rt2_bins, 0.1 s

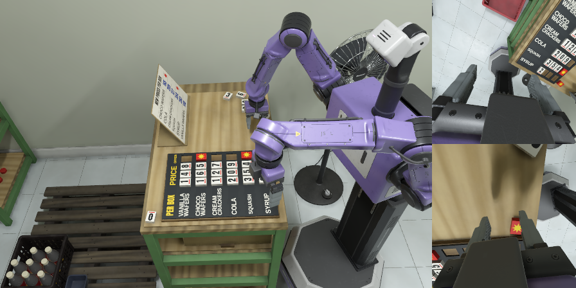R 283 -415 85, 1 2 -100, -97 25 0, 53. L 500 100 404, 0 0 -100, 0 -100 0, 94. Base. Camera 801 624 1262, -20 -63 -75, -93 35 -5

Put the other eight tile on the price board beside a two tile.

0 115 114 126 128 128 104 112 128 128 128 128 128 128 0 128 128 128
